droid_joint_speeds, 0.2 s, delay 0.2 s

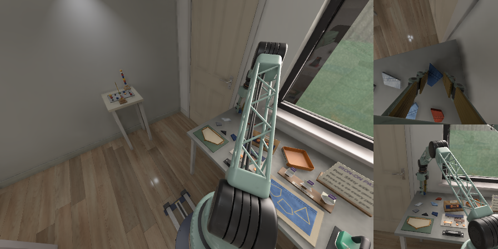R joints 60 65 61 0 54 143, 547 -878 61, 0 -1 -100, -38 -92 1, 51. Torso joints 173. Base. Camera 47 160 808, 59 -43 -68, -59 -80 0

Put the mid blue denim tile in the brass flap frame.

[-0.08, -0.31, 0.80, 0.01, -0.47, -0.36, 0.71, 0.000, 0.000, 0.000, 0.00]
